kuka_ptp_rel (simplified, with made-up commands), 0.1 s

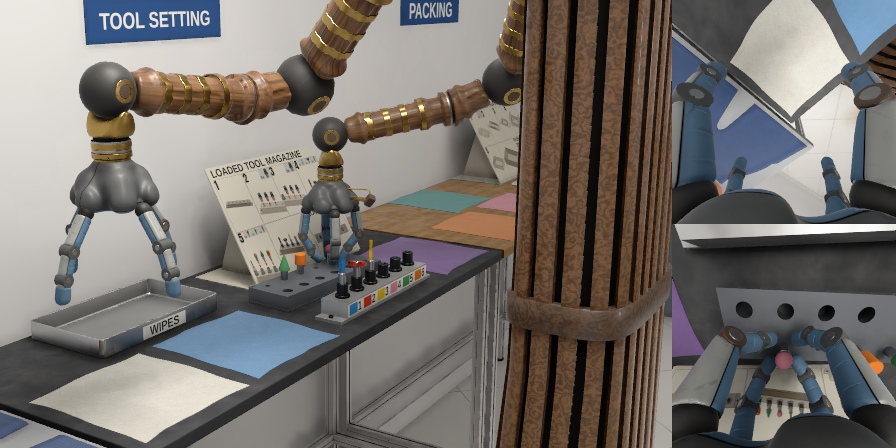R joints 60 36 -104 86 36 -78 -5, 573 -217 55, 0 0 -100, 73 69 0, 35, tips 0 -27 179, 27 0 179, 0 27 179, -27 0 179. L joints -23 43 99 108 -43 -97 5, 438 569 231, 0 0 -100, 0 -100 0, 195, tips 0 110 179, 110 0 179, 0 -110 179, -110 0 179. Torso joints 695. Base. Camera -584 1523 648, 53 -81 -24, -84 -55 0

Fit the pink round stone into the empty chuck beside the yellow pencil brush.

R: GRIP(28.6)
R: SET_thumb({thumb_x 0.0, thumb_y 4.2, thumb_z 0.8})
R: SET_index({index_x -5.1, index_y 0.0, index_z 0.0})
R: SET_middle({middle_x 0.0, middle_y -5.1, middle_z 0.0})
R: SET_ring({ring_x 6.1, ring_y 0.0, ring_z 0.0})
